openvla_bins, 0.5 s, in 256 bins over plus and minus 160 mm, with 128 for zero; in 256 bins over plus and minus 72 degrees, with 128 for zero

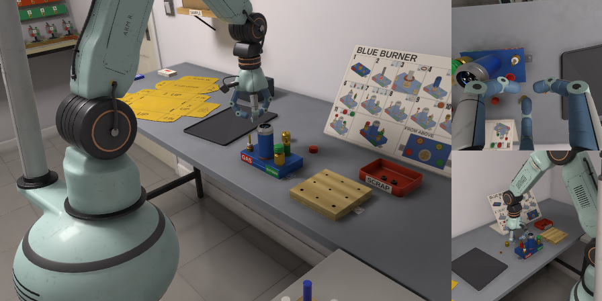R 77 -89 1094, 8 89 46, -9 -45 89, 24, tips 0 -20 132, 18 10 133, -17 10 132. Base. Camera 1404, -9 -88 -46

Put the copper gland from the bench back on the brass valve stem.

155 135 209 128 128 128 44 128 128 128 128 128 128 128 128 128 128 128 128
